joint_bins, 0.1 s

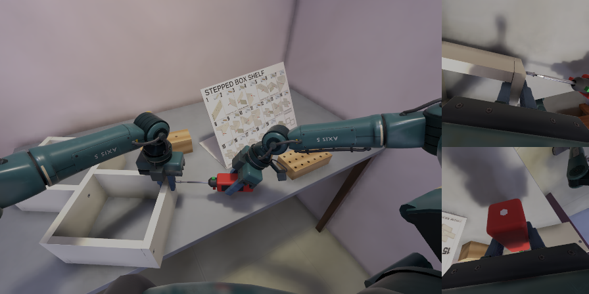R joints 77 61 -104 105 -87 38 152, 455 -200 81, 20 49 -85, -91 41 2, 42. L joints 79 4 -95 66 -98 79 39, 507 -27 96, 2 -1 -100, -42 -91 0, 18. Torso joints 405. Base. Head -22 42. Camera 107 -31 580, 69 -28 -67, -37 -93 0

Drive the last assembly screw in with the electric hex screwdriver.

128 128 128 128 128 128 128 74 128 128 128 128 128 128 128 0 128 128 128 128 128 128
